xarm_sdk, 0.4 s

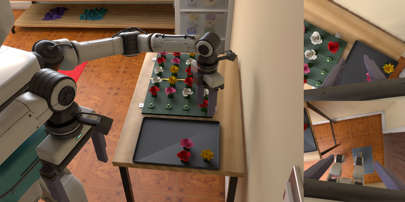R 371 -33 300, 0 0 -100, 0 -100 0, 128. L 470 499 102, 0 0 -100, 80 -60 0, 60. Base. Camera 730 -324 889, -38 65 -66, 89 44 -7
right.set_servo_cartesian([370.9, -32.7, 300.4, -180.0, 0.0, 0.0])
right.set_gripper_position(850)
left.set_servo_cartesian([469.9, 498.8, 101.9, -179.9, -0.1, 52.8])
left.set_gripper_position(398)
base.move(0.0, 0.0, 0.0)

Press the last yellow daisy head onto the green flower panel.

right.set_servo_cartesian([370.8, -32.7, 300.5, -180.0, 0.0, 0.0])
left.set_servo_cartesian([505.9, 409.5, 98.4, -180.3, 0.1, 52.3])
base.move(-0.1, 0.0, 0.0)
